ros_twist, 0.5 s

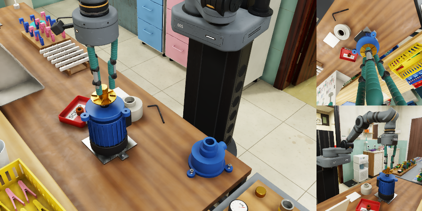R 616 78 220, 1 1 -100, 11 99 1, 31. Base. Camera 1048 639 732, -58 -50 -64, -66 75 1

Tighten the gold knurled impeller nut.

twist: {linear: {x: 0.000, y: 0.000, z: 0.000}, angular: {x: -0.02, y: 0.00, z: 1.06}}
gripper: {position: 0.030}
cmd_vel: {linear: {x: 0.000, y: 0.000}, angular: {z: 0.000}}
